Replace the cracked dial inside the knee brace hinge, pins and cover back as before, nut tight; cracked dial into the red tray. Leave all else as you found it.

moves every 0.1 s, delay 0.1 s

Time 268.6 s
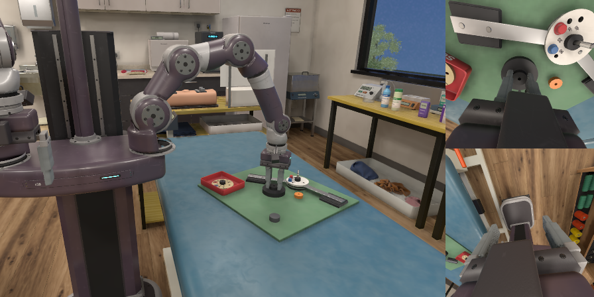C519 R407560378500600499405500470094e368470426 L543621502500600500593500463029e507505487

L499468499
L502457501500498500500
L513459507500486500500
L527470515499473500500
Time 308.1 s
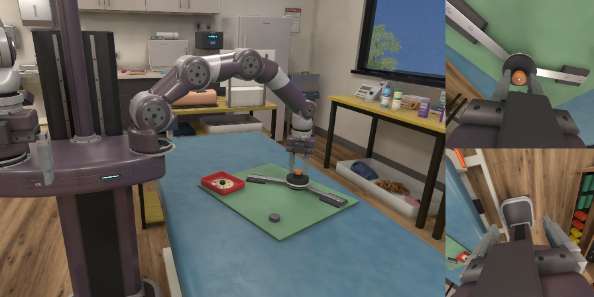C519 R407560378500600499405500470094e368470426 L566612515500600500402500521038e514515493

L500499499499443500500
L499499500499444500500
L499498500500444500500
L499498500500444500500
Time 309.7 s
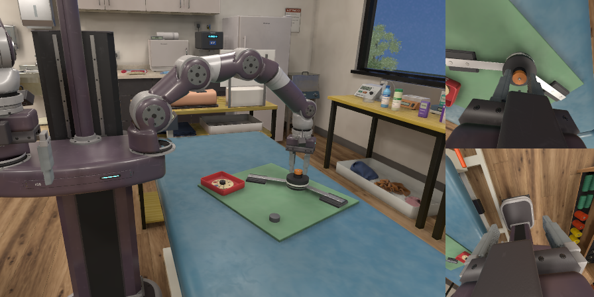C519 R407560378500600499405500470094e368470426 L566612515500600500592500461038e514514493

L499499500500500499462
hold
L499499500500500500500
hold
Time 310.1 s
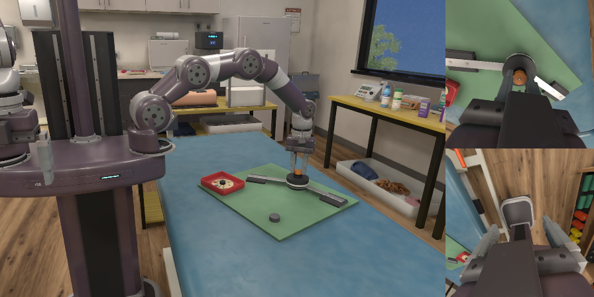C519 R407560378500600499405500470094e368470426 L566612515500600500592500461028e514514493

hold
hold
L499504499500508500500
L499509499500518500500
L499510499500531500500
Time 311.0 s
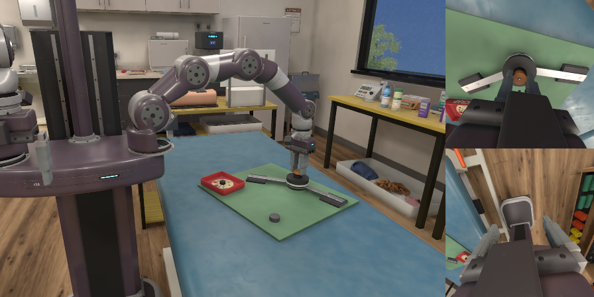C519 R406560378500600499405500470094e368470425 L566612515501600500556500417028e514515493

L499512499500550501500
L499513499500550501500
L499513499501549501500
L499513499501549501500
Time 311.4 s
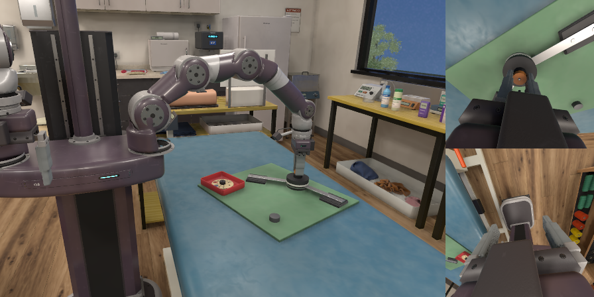C519 R406560378500600499405500470094e368470425 L566612515501600500489500401028e514515493

L499512499500548501500
L498510499500541501500
L499510500501533500500
L499510500501527500500
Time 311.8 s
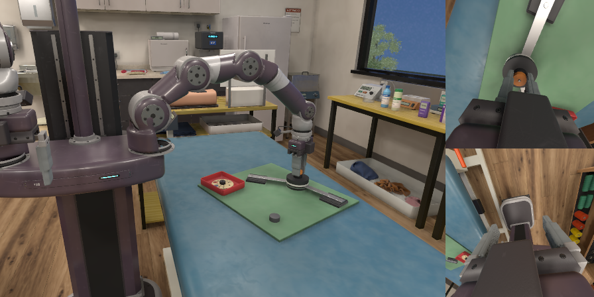C519 R406560378500600499405500470094e368470426 L567613515501600500431500428027e514516493

L499510500500523501500
L499510500500521501500
L499510500501520500500
L499510500501520500500
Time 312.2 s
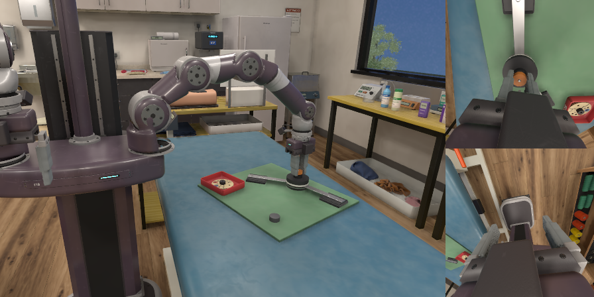C519 R406560378500600499405500470094e368470426 L567613515500600500410500455027e514516493

L499510500500519501500
L499510500500513501500
hold
hold
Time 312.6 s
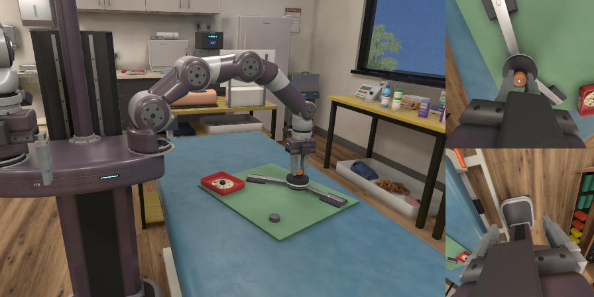C519 R406560378500600499405500470094e368470426 L566613515500600500403500477027e514516493

L499510500500506500500
L499510500500511500500
L499510500500513500500
L499511500500512500500
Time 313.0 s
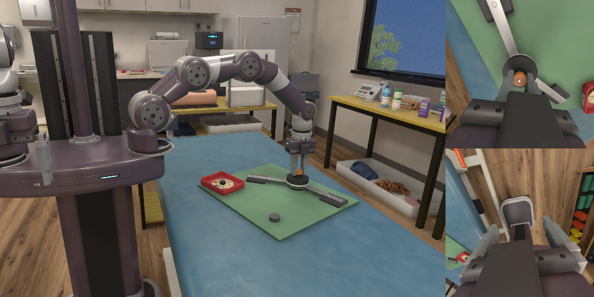C519 R406560378500600499405500470094e368470426 L566613515501600500401501486027e514516493

hold
hold
hold
L499505500
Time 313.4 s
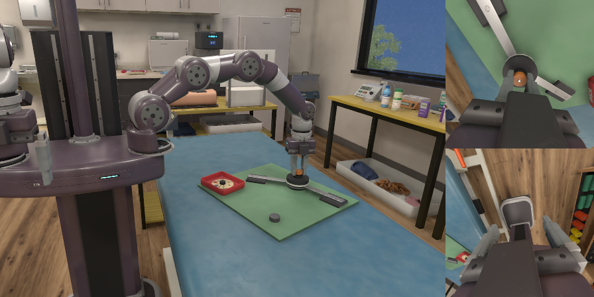C519 R406560378500600499405500470094e368470426 L566613515501600500400501493027e514516493

L499501500500500501500
L499500500
hold
L498500500501500500500
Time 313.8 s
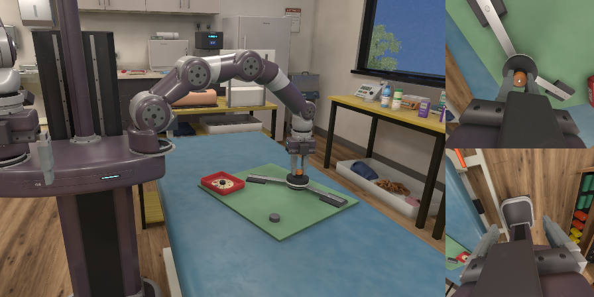C519 R407560378500600499405500470094e368470426 L567613515500600499400500493027e514516493

hold
hold
L499500500500500501517
hold
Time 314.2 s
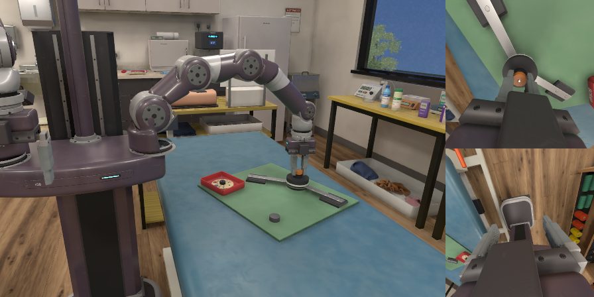C519 R407560378500600499405500470094e368470426 L566613515501600500400500493032e514515493

hold
hold
L499498499
L499494499500500499500
L499488500500500499503
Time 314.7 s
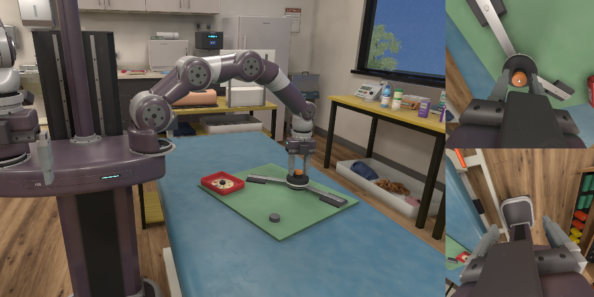C519 R407560378500600499405500470094e368470426 L566614515500600500400500493044e514515493

L497478499500498499500
L492471497500494500516
L479470492500485501500
L467475487500476501513
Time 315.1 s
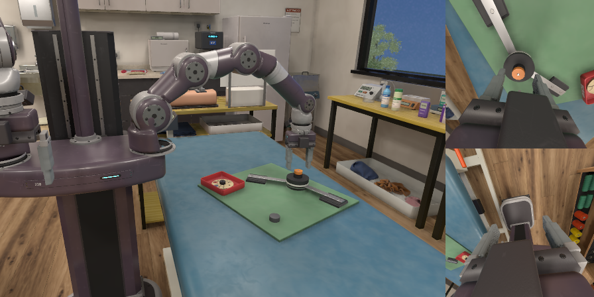C519 R407560378500600499405500470094e368470426 L565606515501600500401501489063e511509492

L463482485500473500500
L467487487500475500504
L476492490499481501500
L484495494499488501500
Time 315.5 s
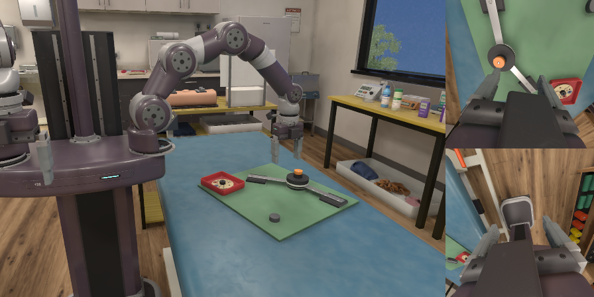C519 R407560378500600499405500470094e368470426 L552597509501600501410502456080e501496488

L492498497
L497499499500498501500
hold
hold
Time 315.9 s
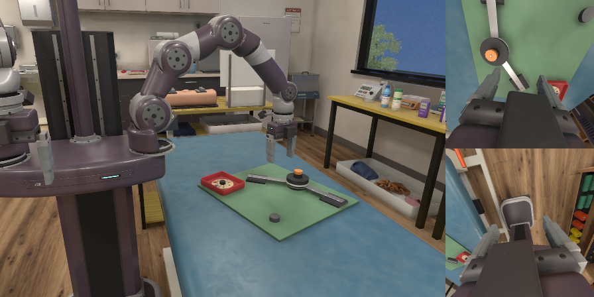C519 R407560378500600499405500470094e368470426 L548596507500600500416501446080e499493487

hold
hold
hold
hold
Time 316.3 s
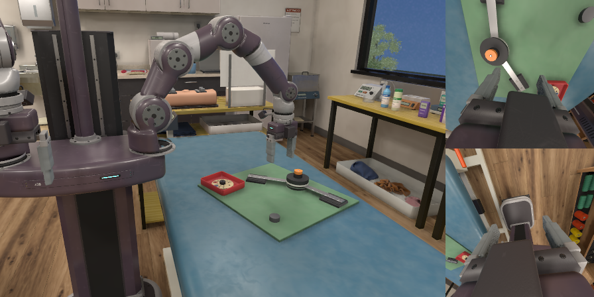C519 R407560378500600499405500470094e368470426 L548596507500600500416500446080e499493487

hold
hold
hold
hold
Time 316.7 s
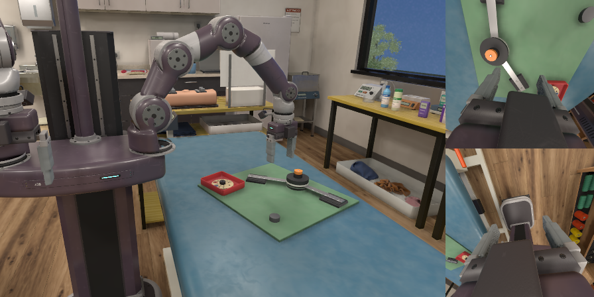C519 R407560378500600499405500470094e368470426 L548596507500600500416500446080e499493487

done
